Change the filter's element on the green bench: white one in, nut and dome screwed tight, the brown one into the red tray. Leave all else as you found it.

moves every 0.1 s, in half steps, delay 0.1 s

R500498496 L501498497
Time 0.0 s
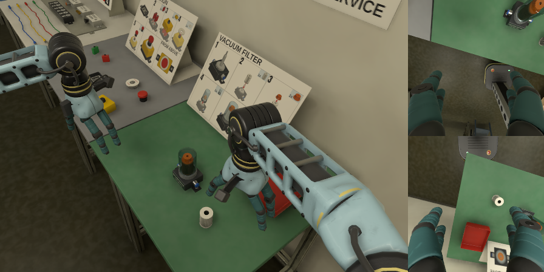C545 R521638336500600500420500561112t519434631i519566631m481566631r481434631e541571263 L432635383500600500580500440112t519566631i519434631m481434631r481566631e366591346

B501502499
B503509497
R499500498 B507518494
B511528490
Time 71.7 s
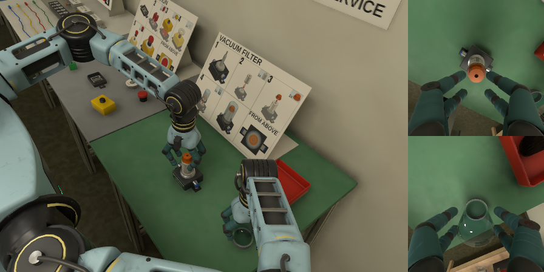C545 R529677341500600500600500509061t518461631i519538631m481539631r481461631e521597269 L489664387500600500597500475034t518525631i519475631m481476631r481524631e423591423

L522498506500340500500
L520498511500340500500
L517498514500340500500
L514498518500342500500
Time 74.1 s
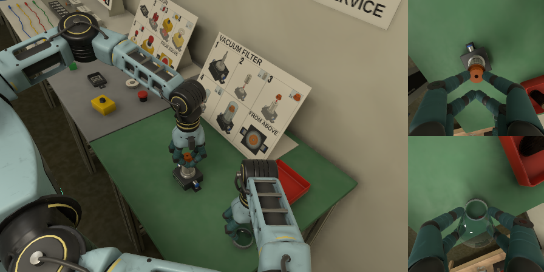C545 R529677341500600500600500509038t519473631i519528631m481527631r481473631e521597269 L491664387500600499599500514017t518517630i519484631m481494627r481505627e425590421

Rm500489497 L473498507500662500500
L475498513499662498500
L478498516499662498500
L483498521499662498500
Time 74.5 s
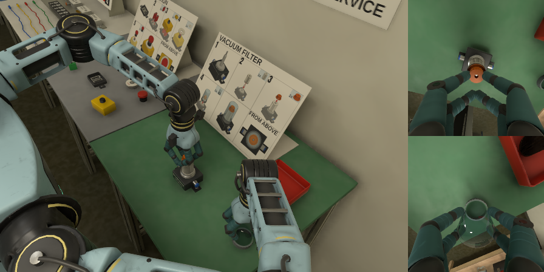C545 R529677341500600500600500509038t519473631i519528631m481527631r481473631e521597269 L487664388499600500574500433017t518517630i519484631m481494627r481505627e422592424

L488500523500662500500e488508512
L492500523500662500500e491504508
L499500522500662500500
L503498523499664498500
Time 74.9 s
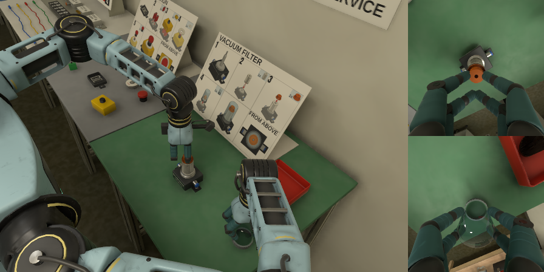C545 R529677341500600500600500509038t519473631i519528631m481527631r481473631e521597269 L486664392500600500495500400017t518517630i519484631m481494627r481505627e420593426

L509498520499664498500
L512498517499664498500
L516498513500662500500
L518500507500662500500
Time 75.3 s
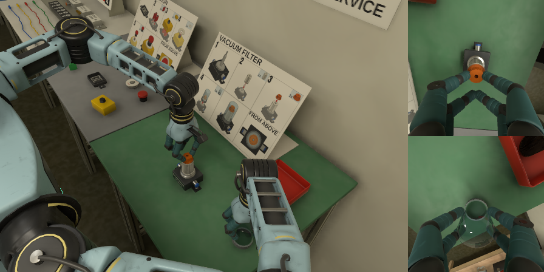C545 R529677341500600500600500509038t519473631i519528631m481527631r481473631e521597269 L488664395500600500420500440017t518517630i519484631m481494627r481505627e419595427

L519500503500658500500t500484494i500526488m500515492r500485492
L513498501500616500500t500494498i500510496m500506497r500494497
L504498500500560500500t500501500i500499500m500499500r500501500
L493498499500482500500t500503500i500497500m500497500r500503500
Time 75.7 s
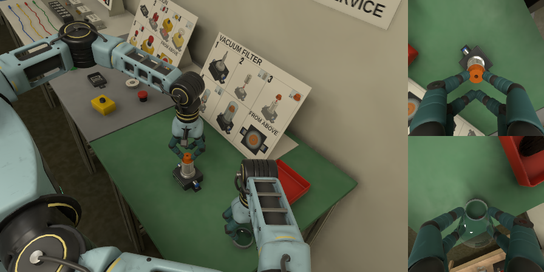C545 R529677341500600500600500509038t519473631i519528631m481527631r481473631e521597269 L491664396499600500401500513019t518517630i519483631m481494627r481505627e421597426

L482500499500416500500t500505500i500496500m500495500r500505500e492488506
L477500497500370500500t500508500i500494500m500488502r500513502e487490510
L473500494500348500500t500505501i500494500m500487503r500514503e487488510
L476498491500342500500i500496500m500488503r500513503e493488505
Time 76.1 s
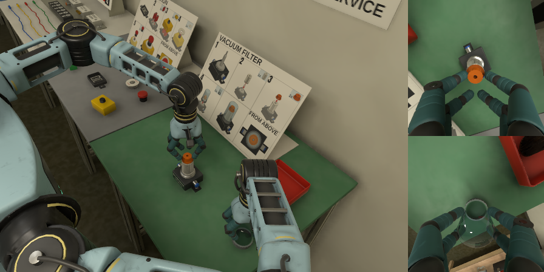C545 R529677341500600500600500509038t519473631i519528631m481527631r481473631e521597269 L489664396500600500404499472030t518524630i519478631m481487628r481513628e420596426

L478498485500340500500i500499500m500492502
L483498481500340500500r500505501
L486498478500338500500m500497501
L492498475500338500500
